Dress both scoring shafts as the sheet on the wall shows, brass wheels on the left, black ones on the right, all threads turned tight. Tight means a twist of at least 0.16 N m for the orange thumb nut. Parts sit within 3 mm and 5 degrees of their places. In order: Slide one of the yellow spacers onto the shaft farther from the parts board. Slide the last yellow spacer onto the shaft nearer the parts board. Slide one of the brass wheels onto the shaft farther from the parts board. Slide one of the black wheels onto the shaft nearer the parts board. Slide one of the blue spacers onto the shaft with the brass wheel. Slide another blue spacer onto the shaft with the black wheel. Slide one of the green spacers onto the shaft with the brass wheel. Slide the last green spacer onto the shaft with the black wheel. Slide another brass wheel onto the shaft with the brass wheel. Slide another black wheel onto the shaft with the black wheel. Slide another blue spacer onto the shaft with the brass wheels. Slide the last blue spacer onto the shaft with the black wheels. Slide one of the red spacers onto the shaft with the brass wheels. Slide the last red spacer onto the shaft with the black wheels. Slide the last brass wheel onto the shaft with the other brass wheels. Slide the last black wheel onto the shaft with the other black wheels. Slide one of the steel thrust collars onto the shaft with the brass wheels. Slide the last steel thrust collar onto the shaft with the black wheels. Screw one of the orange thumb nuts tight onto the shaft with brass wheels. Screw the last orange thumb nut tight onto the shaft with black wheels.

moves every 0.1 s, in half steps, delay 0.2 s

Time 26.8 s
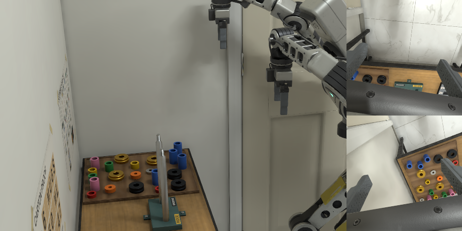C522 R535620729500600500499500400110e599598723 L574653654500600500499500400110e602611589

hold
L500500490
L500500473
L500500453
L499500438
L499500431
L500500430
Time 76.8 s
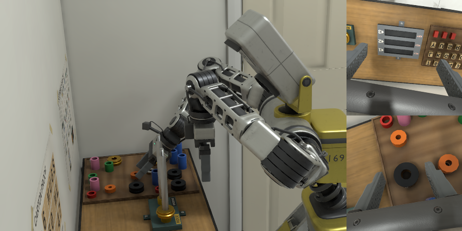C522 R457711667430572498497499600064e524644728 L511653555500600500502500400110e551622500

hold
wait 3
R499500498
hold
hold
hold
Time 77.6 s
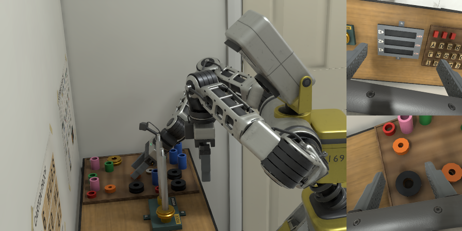C522 R454711667428570497496500600064e523644727 L511653555500600500502500400110e551622500

R502516499
R502534499
R502552499
R502560499
R502548499
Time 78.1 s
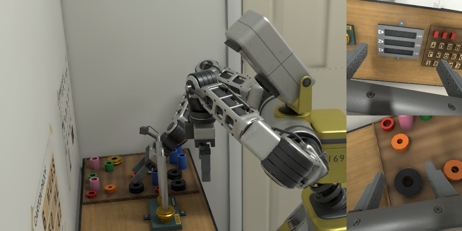C522 R454716666428570497496500600064e522646727 L511653555500600500502500400110e551622500

R501528502
R501512502
hold
hold
R500500500500502500477
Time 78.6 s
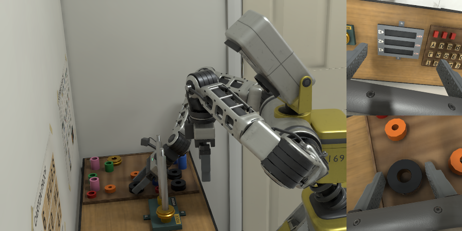C522 R454725666428570497496500600064e520653726 L511653555500600500502500400110e551622500

hold
hold
hold
hold
hold
hold
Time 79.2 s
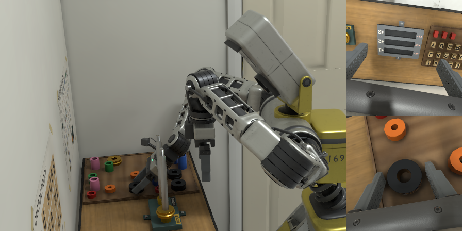C522 R454725666428570498497500600064e520653725 L511653555500600500502500400110e551622500

hold
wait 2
R500484500
R500464500
R499432498501498502500
R500406497501496502500e521450512
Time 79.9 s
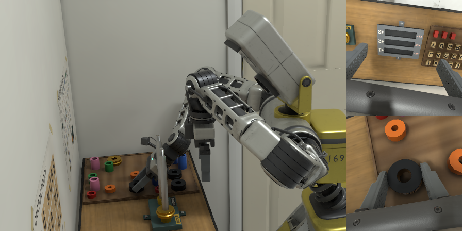C522 R454723666428570498497500600051e520652726 L511653555500600500502500400110e551622500

R507394492500490500500
R512394486500482500500
R514394482500476500500
R516394478500474500500e539460519
R516394475498472501500e537458512
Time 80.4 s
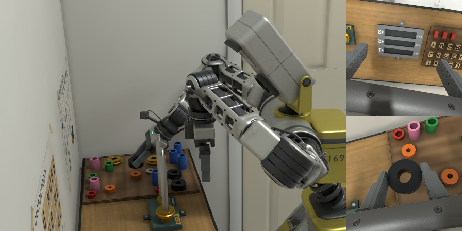C522 R456698664429570491487500599051e527641730 L511653555500600500502500400110e551622500

R518394477498472501500
R518394477500472500500
R521400474501472502500
R533414460501474502500
R548434444500474500500e504472489
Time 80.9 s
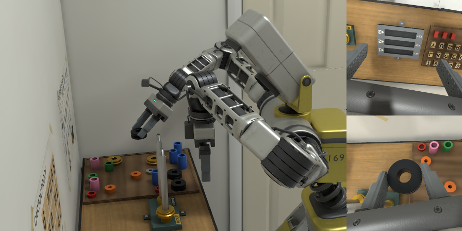C522 R461669658434570473462500592051e536632733 L511653555500600500502500400110e551622500

R559464431500476500500e498470484
R561490427500482500500e491474482
R548502444500488500500e490482483
R531502464500492500500e494488489
R515500484
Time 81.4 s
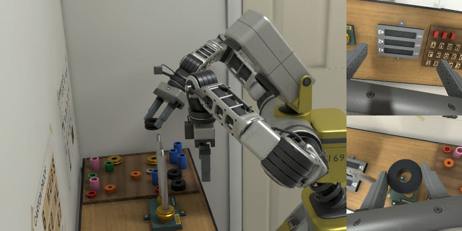C522 R475658642441570460443499582051e537624730 L511653555500600500502500400110e551622500

R504500495
hold
hold
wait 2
R500512500498500501500
R500526500
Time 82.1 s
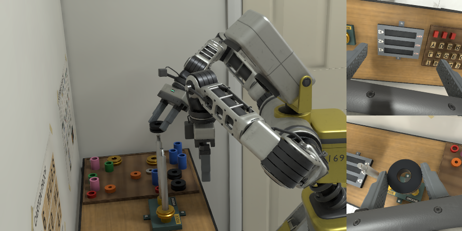C522 R478658638442570458441499581051e536623728 L511653555500600500502500400110e551622500

R501540502
R501548502
R501558502
R500566500e486520501
R500580500e482524499
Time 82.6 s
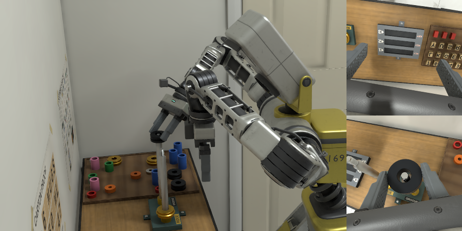C522 R478668638441569458441500581051e534626729 L511653555500600500502500400110e551622500

R500592500e476534498
R501598502e473546498
R501598502e472550496
R501598502e472556493
R500594500e474558492
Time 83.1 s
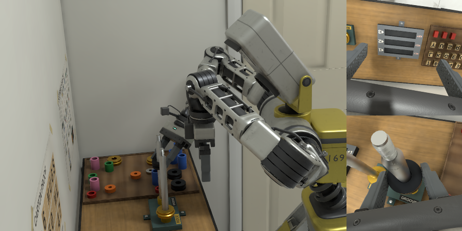C522 R477692639442569458441500581051e529635729 L511653555500600500502500400110e551622500

R500584500e480554497
R501570502e488554497
R501548502e496546501
R500526500e500530503
R500508500e501514502
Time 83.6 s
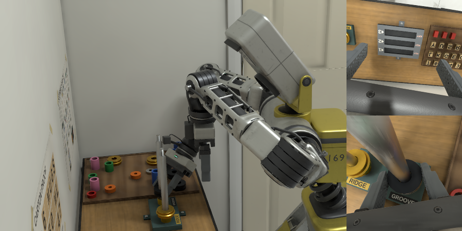C522 R478716639442569458441500581051e522650728 L511653555500600500502500400110e551622500

hold
hold
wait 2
R500500500500500500511
hold
hold
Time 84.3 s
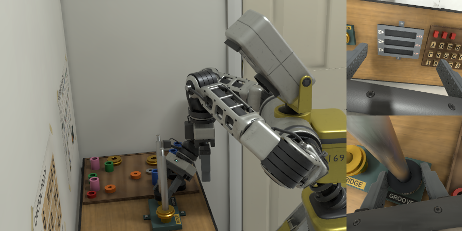C522 R478718639442569458441500581051e522654728 L511653555500600500502500400110e551622500

hold
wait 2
R512490509504500495500
R523478520509500488500
R530466537512502483500
R530462557514504479482
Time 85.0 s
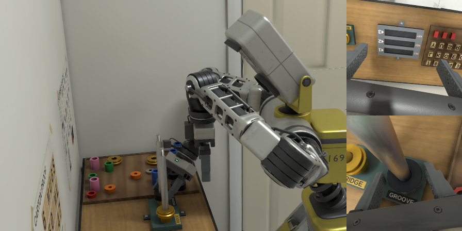C522 R478717639443571459441500581062e523653728 L511653555500600500502500400110e551622500

R510474580513510480500
R485488596508516487500e567486540
R467498597500522497500e566510538
R461498584496528508500e558534534
R461500569495530516500
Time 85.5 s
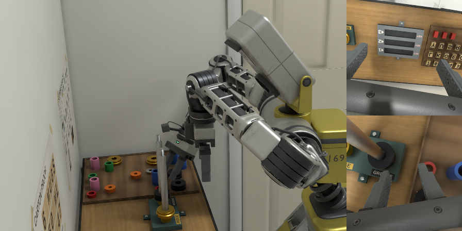C522 R482710657452582470447500585044e536644737 L511653555500600500502500400110e551622500

R465498554493530520500
R471496539493526520500
R479498528494520519500
R489500516497512512500
R496500505
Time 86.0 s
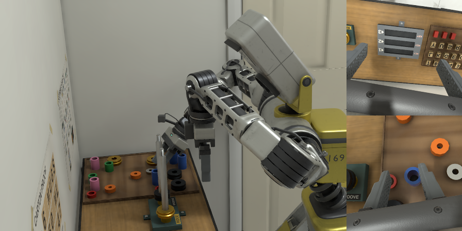C522 R472709674435573480471500596044e548652743 L511653555500600500502500400110e551622500

hold
hold
R500512500
R499528498
R499544498
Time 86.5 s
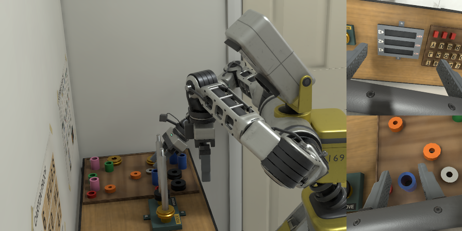C522 R471709676430569483476500597044e549653743 L511653555500600500502500400110e551622500

R502550499
R502538499
R502522499
R500510500
hold
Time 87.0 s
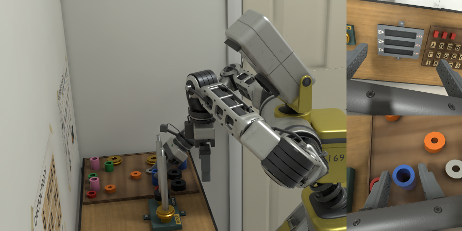C522 R471719676430569483476500597044e546656742 L511653555500600500502500400110e551622500

hold
R500500500502500499477
hold
R500500500500500500500
hold
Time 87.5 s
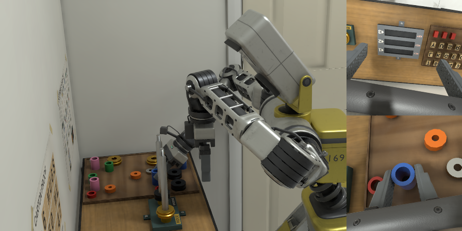C522 R471721676430570483476500597030e545656742 L511653555500600500502500400110e551622500

hold
hold
R500482500
R500462500
R502432499
R499408496500502500500
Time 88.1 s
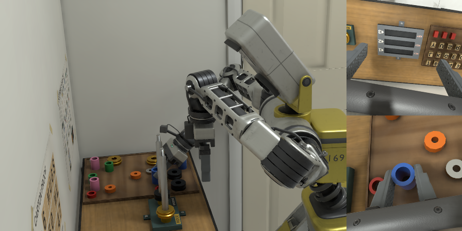C522 R471718676430570483476500597030e546656742 L511653555500600500502500400110e551622500

R502396489500504500500
R503394478500508500500
R504394472500510500500
R503394470500512500500
R504394469500512500500e465444476
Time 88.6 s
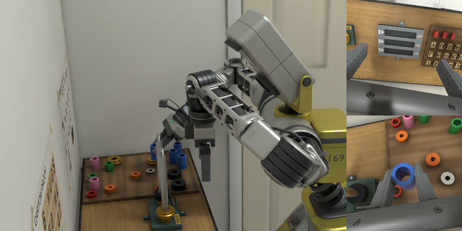C522 R471692673430570486480500598030e548650743 L511653555500600500502500400110e551622500

R504394469500512500500e466438471
R503394468500512500500e466436465
R506400461500510500500e466434458
R509418441500510500500e458430444
R512440419500508500500e449428428
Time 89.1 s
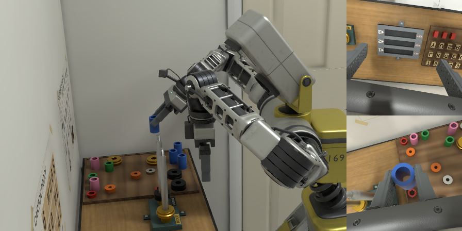C522 R473663664429570494491500600030e538635736 L511653555500600500502500400110e551622500

R513468403501506502500e444436415
R514490395501504502500e445444406
R516502391498504501500e450454400
R517504392e458460394
R517504395500502500500e465468394
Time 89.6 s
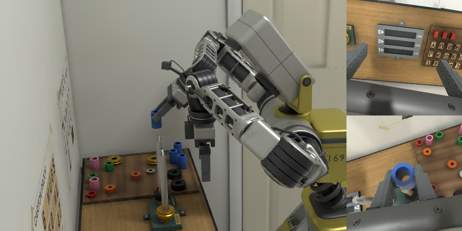C522 R476653640428570499498499600030e525617715 L511653555500600500502500400110e551622500

R516504401500502500500e475476396
R511504424e486484421
R507502452
R503500478
hold
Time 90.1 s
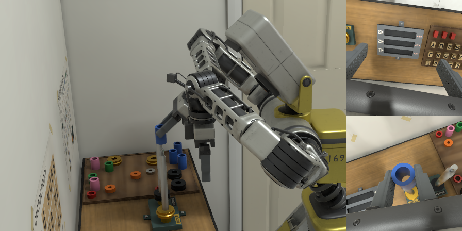C522 R480654615428570501500499600030e517609688 L511653555500600500502500400110e551622500

hold
hold
R500500500500502500500
R500502500
R500514500
R500530503
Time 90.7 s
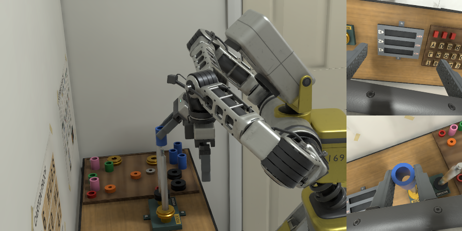C522 R481654614428570500500500600030e516609685 L511653555500600500502500400110e551622500

R500544503
R498554501
R500568500
R500580500
R500592500
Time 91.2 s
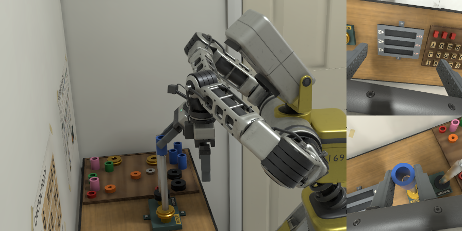C522 R480663614428569501501500600030e514612684 L511653555500600500502500400110e551622500

R501602502e473540478
R501606502e472544473
R500606500e471550472
R500596500e474552475
R500582500e480546477
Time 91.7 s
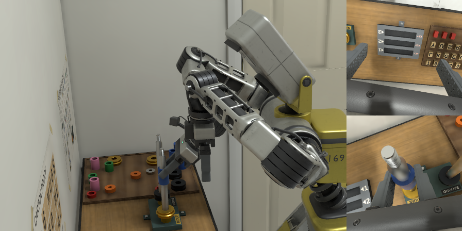C522 R480689614428569501501500600030e506622679 L511653555500600500502500400110e551622500

R500556500
R501532502
R501514502
hold
hold
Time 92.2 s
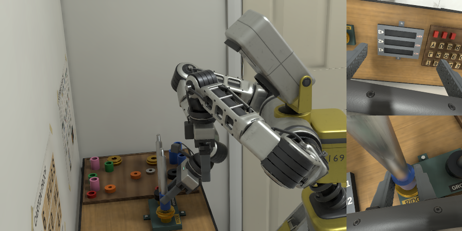C522 R480707614428569501501500600030e502633673 L511653555500600500502500400110e551622500

R500500500499500498512
hold
R500498500500500500500
hold
hold
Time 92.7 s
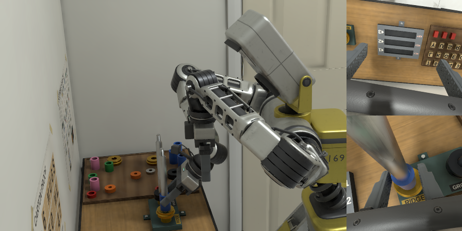C522 R480708614428570500501500600042e502633673 L511653555500600500502500400110e551622500

R500500500
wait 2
R514492499501500494500
R531482502500500487500
R549470506501502482500
R558464517500504477500
R539472546499508478500e513476555
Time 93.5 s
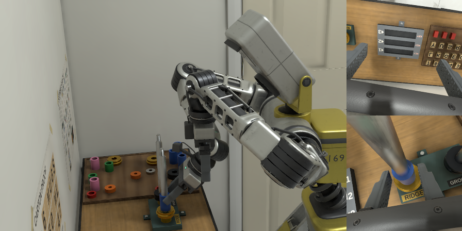C522 R484706614431573501501500600042e502632674 L511653555500600500502500400110e551622500

R513486578498514484500e517484580
R494496599499518486500e523496600
R489502608499522488500e530504607
R487504612498526491500e538508601
R485506611501528494500
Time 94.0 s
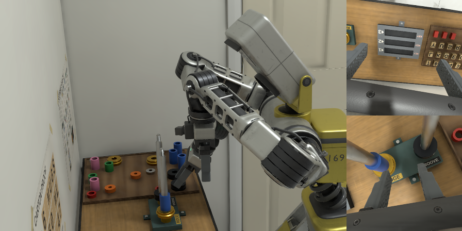C522 R491700629445583506510500599042e506627691 L511653555500600500502500400110e551622500

R485506611500530497500
R487508612500532500500
R487508612501534502500e555518574
R488510611504534502500e555516564
R490510607504536505500
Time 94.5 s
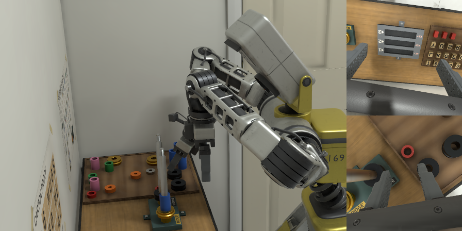C522 R487702660452586518536501593042e519632718 L511653555500600500502500400110e551622500

R492510603506536508500
R496512595510536510500
R501512589511536512500
R502512586511534512500e529532526
R501512584513534510500
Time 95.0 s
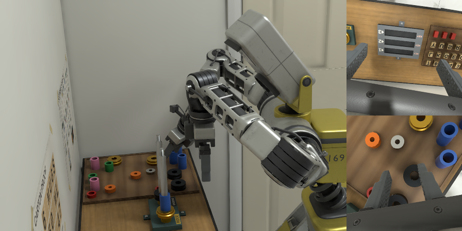C522 R485705688457582537565500576042e532639733 L511653555500600500502500400110e551622500

R502512583514536509500
R503510580514534509500
R502508566512526509500
R502506546509518506500
R501504522506510501500
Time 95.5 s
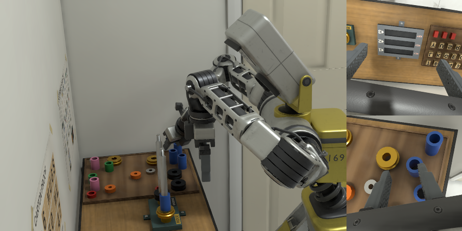C522 R486708712465573559586500551042e539645739 L511653555500600500502500400110e551622500

R500502507
R500500500
hold
R499502498
R500512500
R502526499
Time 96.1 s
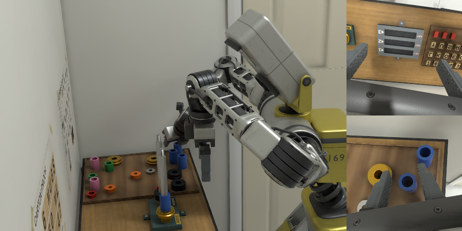C522 R486709718469569565590499544042e540647739 L511653555500600500502500400110e551622500

R500542497
R500550497
R500540497498500501500e489520496
R502522499e496514498
R500508500e500506500
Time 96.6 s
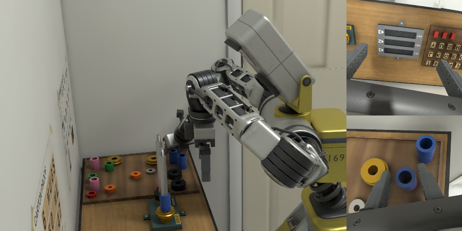C522 R486717717469569565590499544042e537649738 L511653555500600500502500400110e551622500

R500504500500500500500
hold
R500500500500500500479
hold
R500500500
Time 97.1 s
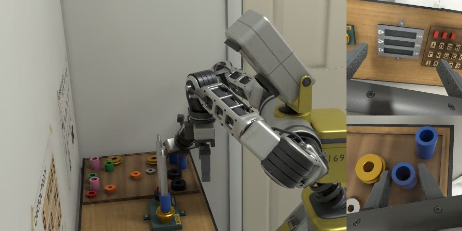C522 R486720717469569565590500544042e536651738 L511653555500600500502500400110e551622500

hold
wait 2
R500482500
R499462498
R496438491
R490424480500496500500
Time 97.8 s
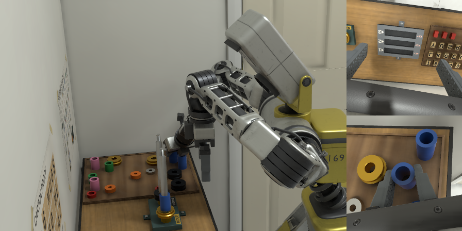C522 R486718717469570565590500544031e537651738 L511653555500600500502500400110e551622500

R473434453500490500500
R458452427500484500500e442466459
R449462411503480500500e428462444
R451462407501478502500
R457452409500476500500
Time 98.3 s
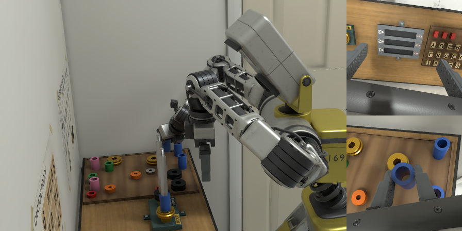C522 R479702705463570562586500551031e532644735 L511653555500600500502500400110e551622500

R468438414499472498500
R484422425498470501500
R495410434498470501500
R503406440500468500500e509450486
R506406441500468500500e513448488
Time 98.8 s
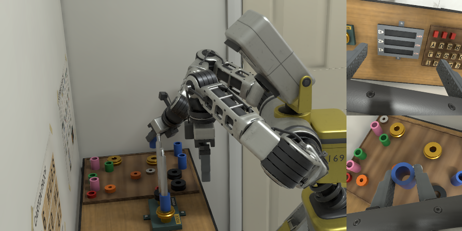C522 R471685682449569551570500571031e521635722 L511653555500600500502500400110e551622500

R506404441500468500500e514454485
R506408438500468500500e512460483
R509420426500468500500e502462473
R513438413500466500500e492464463
R517466402500468500500e481470452
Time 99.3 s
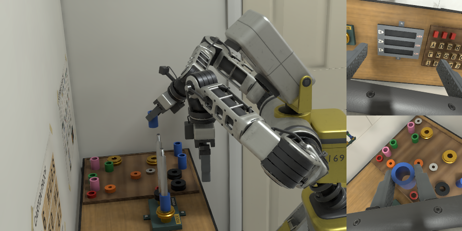C522 R473660665436570533546500589031e524622718 L511653555500600500502500400110e551622500

R519490401500474500500e477478445
R514502422500480500500e480486453
R509502451498488501500
R505502476498494501500
hold
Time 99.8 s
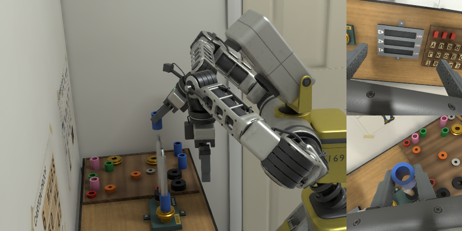C522 R477653642430570517523499597031e519615705 L511653555500600500502500400110e551622500

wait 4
R498500501
hold
hold
hold
R501514502
R501530502
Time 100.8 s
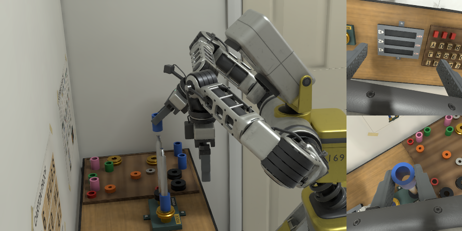C522 R477654640430569515521500598031e518615704 L511653555500600500502500400110e551622500

R500544500
R500554500
R502568499
R502580499
R500592500e476534491
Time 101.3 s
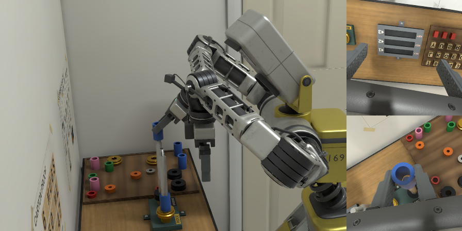C522 R477663640430569516521500598031e516618703 L511653555500600500502500400110e551622500

R500602500e473540488
R498606501e471548484
R500606500e470554483
R501596502e474552482
R500582500e478548484
